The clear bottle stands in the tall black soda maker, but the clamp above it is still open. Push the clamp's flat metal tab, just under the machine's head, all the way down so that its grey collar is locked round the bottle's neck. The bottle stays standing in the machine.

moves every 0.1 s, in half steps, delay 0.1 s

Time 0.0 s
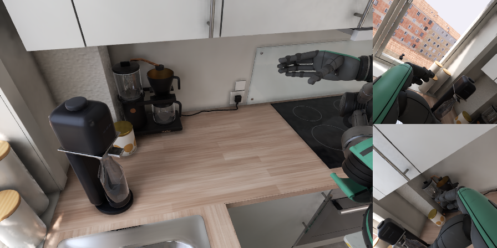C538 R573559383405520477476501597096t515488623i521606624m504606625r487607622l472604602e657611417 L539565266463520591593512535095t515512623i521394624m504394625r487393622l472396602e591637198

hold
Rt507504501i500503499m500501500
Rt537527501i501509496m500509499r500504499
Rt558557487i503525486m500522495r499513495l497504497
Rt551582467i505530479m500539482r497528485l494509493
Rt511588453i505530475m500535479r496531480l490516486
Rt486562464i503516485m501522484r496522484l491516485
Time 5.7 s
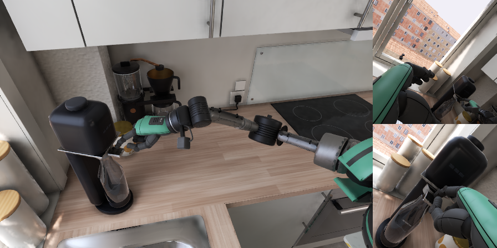C538 R467615368462592505408462512000t533578594i529610621m505541564r490538559l478537554e571623399 L539565266463520591593512535095t515512623i521394624m504394625r487393622l472396602e591637198

R496524503
R500524500
R500530500e510504510
R498534500500500498500i500497501
R498532500i500496501
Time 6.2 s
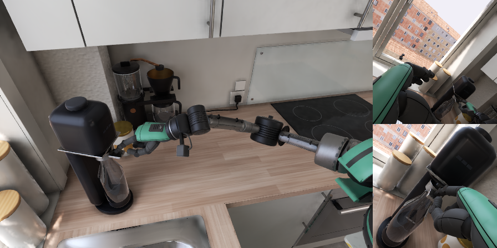C538 R466621368461592505409460512000t533578594i529612620m505541564r490538559l478537554e573625401 L540565266463520591593512535095t515512623i521394624m504394625r487393622l472396602e591637198

R498522500
R502516500
R502516500
R500516500i500498501
R498514500i500498501
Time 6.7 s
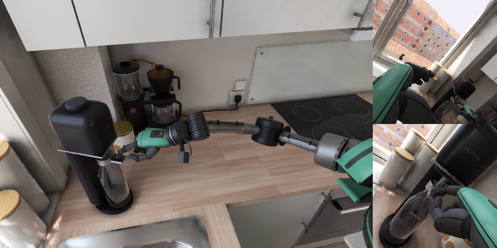C538 R466626368460592505409460512000t533578594i529613619m505541564r490538559l478537554e575627402 L540565266463520591593512535095t515512623i521394624m504394625r487393622l472396602e591637198

hold
Ri500496502
Ri500493503
Ri500492504
R496504501i500494503
R496492501i500492503
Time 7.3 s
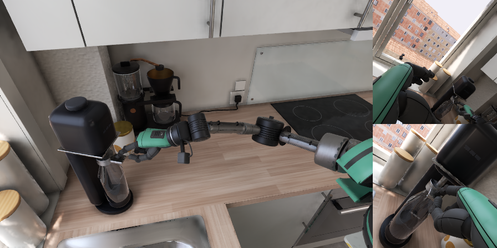C538 R466626368459591505410459512000t533578594i529614620m505541564r490538559l478537554e575627403 L540565266463520591593512535095t515512623i521394624m504394625r487393622l472396602e591637198

R502484500i500493503
R512478498i500493503
R532470496
R554462493i500501499
R570466492i500504498
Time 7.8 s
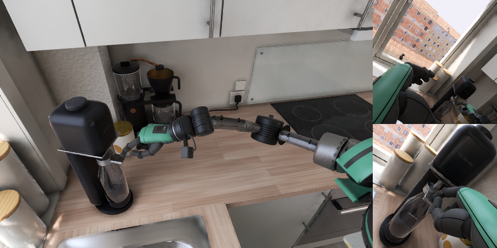C538 R470621368461592505409461512000t533578594i529605624m505541564r490538559l478537554e575626403 L539565266463520591593512535095t515512623i521394624m504394625r487393622l472396602e591637198

R576474491
R578482491i500503499
R577486489
R567492491
R548494495
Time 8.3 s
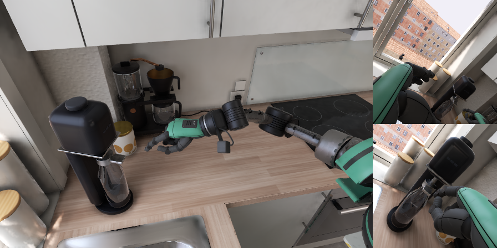C538 R491615365461592505409460513000t533578594i529610622m505541564r490538559l478537554e584623411 L539565266463520591593512535095t515512623i521394624m504394625r487393622l472396602e591637198

R526496497e516488511
hold
R502500500
hold
hold
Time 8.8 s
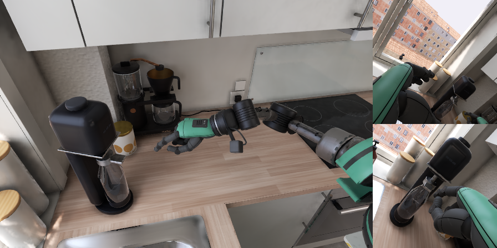C538 R496614364461592505409461512000t533578594i529610621m505541564r490538559l478537554e588620414 L539565266463520591593512535095t515512623i521394624m504394625r487393622l472396602e591637198

Rt500498503i499500500m500499501
Rt498483517i497499501m500496512r500498505l501500501
Rt492449532i494496503m499513544r500500532l502495514
Rt488424527i494496503m499547558r498525557l499508543
Rt487435513i495495502m499559545r497559556l495544552
Rt488456498i497498500m499553518r498568531l492566534
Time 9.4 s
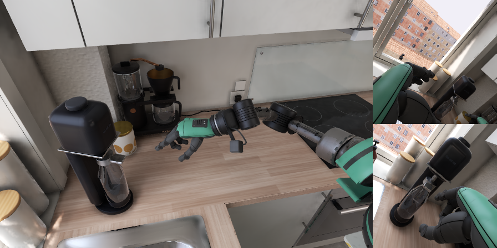C538 R496614365461592505409461513050t525520628i523607624m504564618r489546605l478535585e588620414 L539565266463520591593512535095t515512623i521394624m504394625r487393622l472396602e591637198

Rt493478495l495556507
Rm500513500r500519498l499525495
Rm500506500r500506498l500511495
Rl500507496
hold
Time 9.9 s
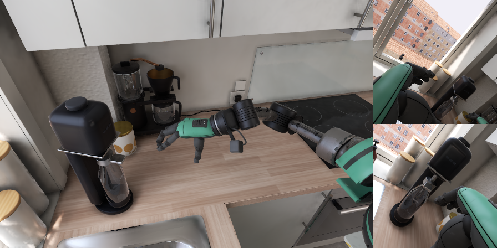C538 R496614365461592505409461512096t516488623i520602626m504606626r488606622l472601604e588620414 L539565266463520591593512535095t515512623i521394624m504394625r487393622l472396602e591637198

Rl500502499
hold
hold
hold
hold
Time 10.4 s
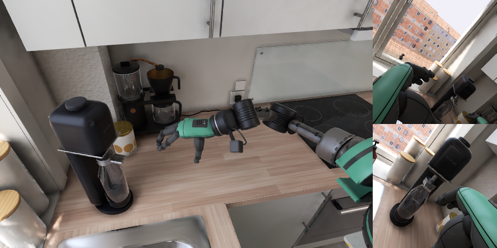C538 R496614365461592505409461512096t516488623i520602626m504606626r488606621l472604602e588620414 L539565266463520591593512535095t515512623i521394624m504394625r487393622l472396602e591637198

hold
hold
hold
hold
hold
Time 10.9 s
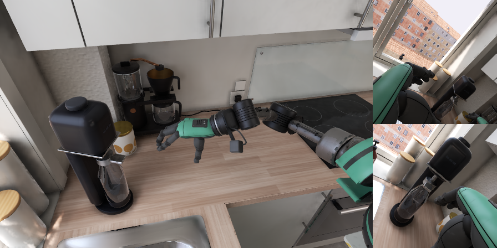C538 R495614365461592505409461512096t516488623i520602626m504606626r488606621l472605602e588620414 L539565266463520591593512535095t515512623i521394624m504394625r487393622l472396602e591637198

done
